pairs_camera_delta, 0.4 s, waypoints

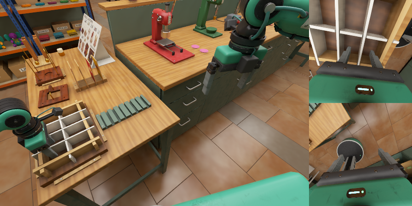R 210 -48 418, 0 70 71, 98 -16 15, 110. L -398 175 539, 1 70 72, 57 58 -58, 60. Base. Camera 572, 0 -70 -72

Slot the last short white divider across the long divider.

R: position x=+0 y=+0 z=+0 rotation rx=+0.1 ry=+0.0 rz=+0.0 | L: position x=+4 y=-66 z=-72 rotation rx=+0.0 ry=+0.0 rz=+0.0 | base forward=+0 left=+0 turn_left=+0.0
